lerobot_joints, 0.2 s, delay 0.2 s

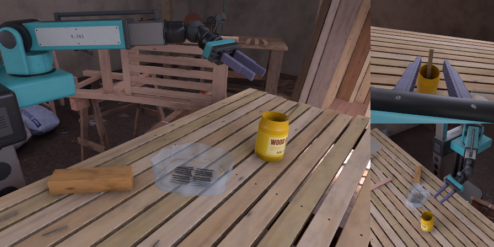R joints 53 93 101 -56 -45 -117, 415 -745 249, -4 -93 -36, -100 4 -1, 50. Torso joints 592. Camera -304 -1100 450, 68 60 -43, 67 -74 2
{"j1.pos": 52.9, "j2.pos": 93.0, "j3.pos": 101.4, "j4.pos": -56.3, "j5.pos": -45.4, "j6.pos": -116.8, "grip.pos": 39, "t1.pos": 592.4}

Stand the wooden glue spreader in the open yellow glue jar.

{"done": true}
